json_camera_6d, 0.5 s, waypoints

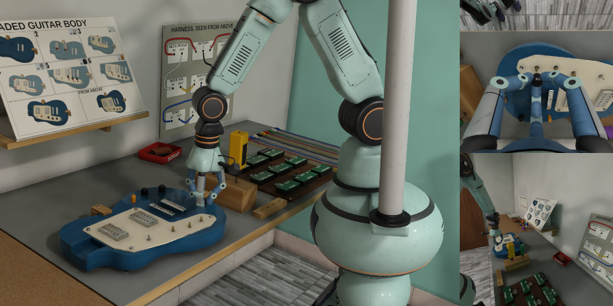R -67 119 1301, -8 94 35, -93 6 -36, 13, tips 0 -14 146, 13 8 146, -12 7 146. Base. Camera 626, 7 -94 -34
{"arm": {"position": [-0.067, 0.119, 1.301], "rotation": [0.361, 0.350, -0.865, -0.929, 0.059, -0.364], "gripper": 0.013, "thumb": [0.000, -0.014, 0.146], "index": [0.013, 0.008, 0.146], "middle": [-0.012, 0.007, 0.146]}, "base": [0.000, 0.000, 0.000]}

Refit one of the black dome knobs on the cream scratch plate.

{"arm": {"position": [-0.069, 0.142, 1.310], "rotation": [0.361, 0.348, -0.865, -0.929, 0.059, -0.364], "gripper": 0.001, "thumb": [0.000, 0.004, 0.135], "index": [-0.010, -0.006, 0.129], "middle": [0.012, -0.007, 0.128]}, "base": [0.000, 0.000, 0.000]}
